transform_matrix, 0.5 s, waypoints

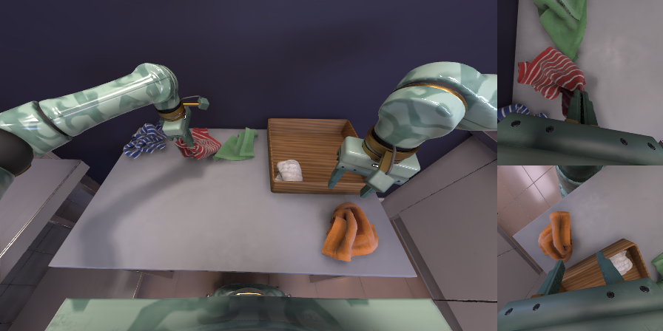R 346 -227 1009, -1 0 -100, 35 94 0, 60. L 556 195 948, 11 -6 -99, -99 -3 -11, 2. Base. Head 0 52. Camera 153 0 1337, 62 0 -79, 0 -100 0
right matrix: -0.938 0.345 -0.008 0.346 0.345 0.939 -0.001 -0.227 0.007 -0.003 -1.000 1.009; gripper: 0.060
left matrix: 0.027 -0.993 0.114 0.556 -0.997 -0.035 -0.064 0.195 0.067 -0.112 -0.991 0.948; gripper: 0.002
base: 0.000 0.000 0.000
head: 0.000 0.908

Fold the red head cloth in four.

right matrix: -0.940 0.341 -0.006 0.346 0.341 0.940 -0.002 -0.227 0.006 -0.004 -1.000 1.009
left matrix: 0.015 -0.989 0.150 0.512 -0.980 -0.044 -0.193 0.196 0.197 -0.144 -0.970 1.055; gripper: 0.001
head: 0.002 0.907
